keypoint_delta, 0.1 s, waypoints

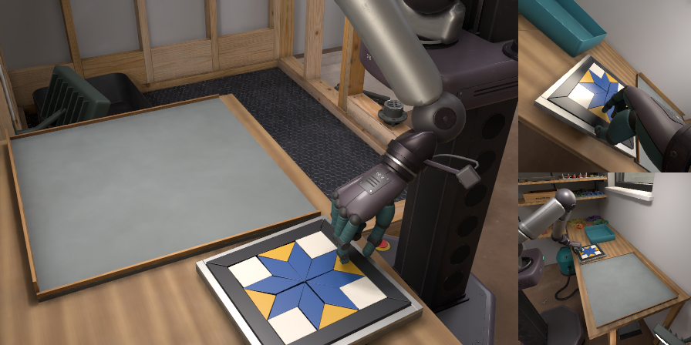R 148 607 667, -10 99 -6, -87 -12 -49, 17, tips 15 24 124, 15 69 125, 6 43 74, -10 40 66, -22 39 59. Base. Camera 650, 0 57 83, 100 0 0

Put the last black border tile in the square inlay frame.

R497500499504500503497499498t500501500i500499500m500500500r500500500l501500500 B500501500
